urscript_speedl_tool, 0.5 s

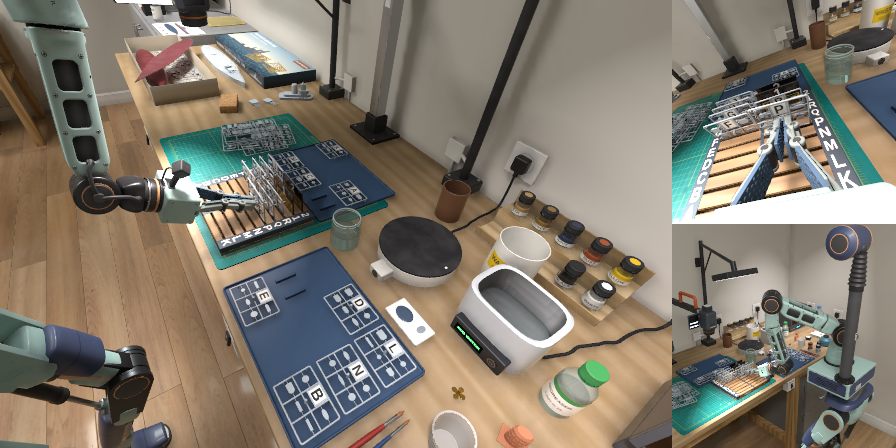R -177 491 585, 74 46 49, 53 6 -85, 3. Base. Camera 1338, 4 68 73, 100 -6 0

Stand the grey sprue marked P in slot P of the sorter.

speedl(in_tool([-0.022, 0.001, 0.011, -0.04, -0.01, -0.07]), a=5)
rq_move(255)
set_base([0.000, 0.000, 0.000])
